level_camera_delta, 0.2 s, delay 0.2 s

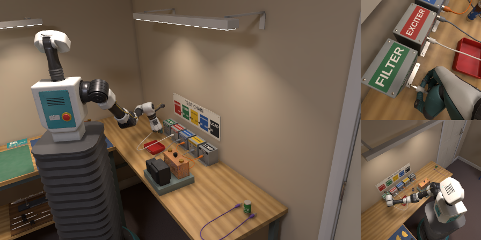R -218 955 1939, -2 78 63, 42 58 -70, 3, tips 18 34 106, 18 58 108, 6 45 63, -10 43 56, -22 42 51. Base. Camera 997, -3 41 91, 100 6 0

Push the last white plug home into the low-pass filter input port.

R506499503500500500497t500505498i501493496m500499501r500500500l500500500 B500500500
